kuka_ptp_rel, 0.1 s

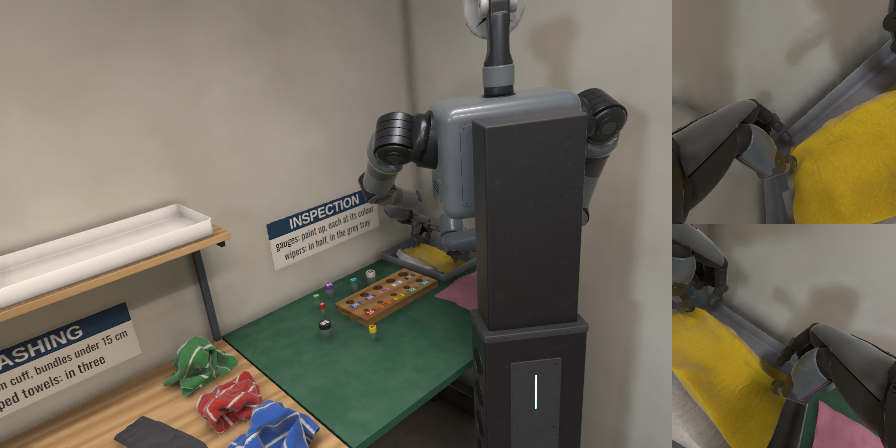R joints 23 8 -65 70 -22 -80 121, 536 -10 37, 24 6 -97, 71 -69 13, 11, tips 17 28 123, 25 65 125, 6 44 75, -13 41 67. L joints 50 20 -61 42 87 -24 -45, 706 90 39, 20 -3 -98, -61 78 -14, 11, tips 17 -28 124, 25 -65 125, 6 -44 75, -13 -40 66. Torso joints 789. Base. Camera -1007 341 770, 94 4 -34, -1 -99 -13

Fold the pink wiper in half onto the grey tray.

R: PTP_REL {A1 -0.28, A2 0.36, A3 0.37, A4 1.67, A5 -0.09, A6 -1.00, A7 -0.79}
R: GRIP(11.3)
L: PTP_REL {A1 -0.22, A2 1.68, A3 0.11, A4 2.61, A5 -0.36, A6 -0.91, A7 1.05}
L: GRIP(10.7)
